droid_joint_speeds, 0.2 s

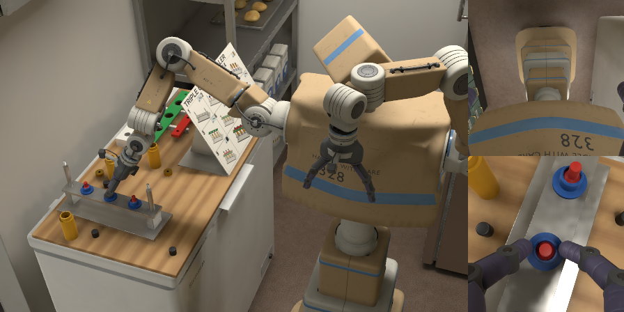R joints 17 123 -68 112 -30 -19 -101, 153 -742 123, 13 -53 -84, -97 -25 1, 24, tips 0 -21 146, 0 19 146. L joints 167 -14 -126 77 -28 83 -63, 284 -10 434, 0 0 -100, 0 -100 0, 126, tips 0 75 146, 0 -74 147. Torso joints 541. Base. Camera 1335 195 1390, -72 -31 -63, -36 93 -5

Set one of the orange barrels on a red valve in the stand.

[0.02, 0.25, 0.15, 0.04, -0.11, 0.25, -0.02, 0.57, 0.000, -0.026, 0.000, 0.000, 0.030, 0.000, 0.00, 0.00, 0.00, 0.00, 0.00, 0.00, 0.00, 0.00, 0.000, 0.000, 0.000, 0.000, 0.000, 0.000, 0.000, 0.000, 0.000, 0.00]
